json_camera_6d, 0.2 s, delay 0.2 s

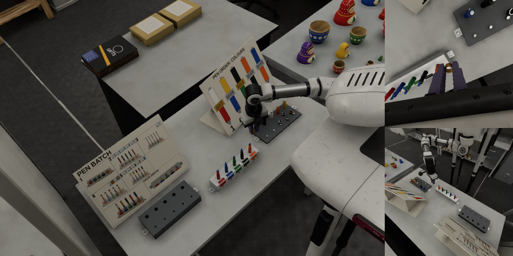R 266 9 1541, 14 62 77, 90 -40 17, 14. Base. Camera 1362, -13 -63 -77
{"arm": {"position": [0.266, 0.009, 1.541], "rotation": [-0.416, -0.670, 0.614, 0.899, -0.405, 0.168], "gripper": 0.014}, "base": [0.000, 0.000, 0.000]}

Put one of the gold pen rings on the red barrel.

{"arm": {"position": [0.194, 0.059, 1.489], "rotation": [-0.441, -0.657, 0.611, 0.888, -0.418, 0.192], "gripper": 0.000}, "base": [0.000, 0.000, 0.000]}
